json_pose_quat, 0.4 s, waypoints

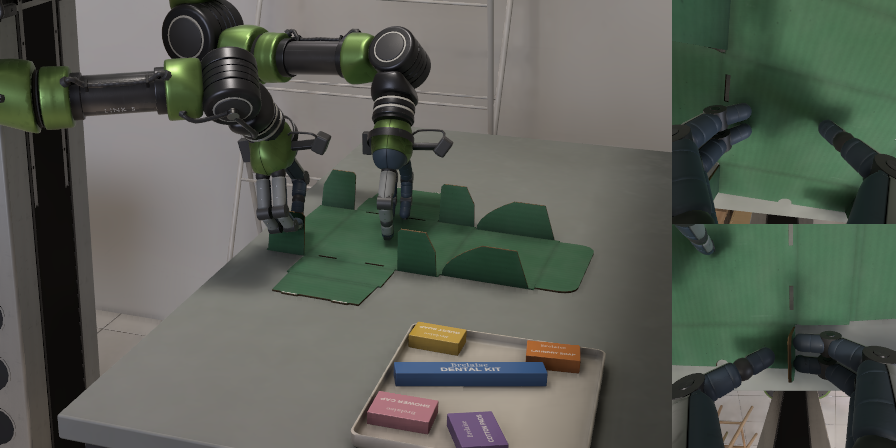R 335 -62 40, 25 7 -97, -7 -99 -9, 16, tips 0 -17 129, 12 17 130, -12 16 131. L 452 50 17, 4 0 -100, 2 -100 0, 65, tips 0 43 140, 12 -39 140, -12 -40 142. Base. Camera 702 -1410 558, -21 91 -35, 97 23 2
{"right": {"position": [0.335, -0.062, 0.040], "rotation": [0.041, -0.991, 0.041, -0.124], "gripper": 0.016, "thumb": [0.000, -0.017, 0.129], "index": [0.012, 0.017, 0.130], "middle": [-0.012, 0.016, 0.131]}, "left": {"position": [0.452, 0.050, 0.017], "rotation": [0.001, -1.000, -0.008, -0.021], "gripper": 0.065, "thumb": [0.000, 0.043, 0.140], "index": [0.012, -0.039, 0.140], "middle": [-0.012, -0.040, 0.142]}, "base": [0.000, 0.000, 0.000]}

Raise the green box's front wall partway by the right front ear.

{"right": {"position": [0.326, -0.068, 0.034], "rotation": [0.009, -0.965, 0.053, -0.257], "gripper": 0.007, "thumb": [0.000, -0.013, 0.127], "index": [0.012, 0.014, 0.129], "middle": [-0.012, 0.012, 0.129]}, "left": {"position": [0.438, 0.037, 0.017], "rotation": [-0.004, -0.988, -0.156, -0.019], "gripper": 0.062, "thumb": [0.000, 0.041, 0.139], "middle": [-0.012, -0.039, 0.140]}}
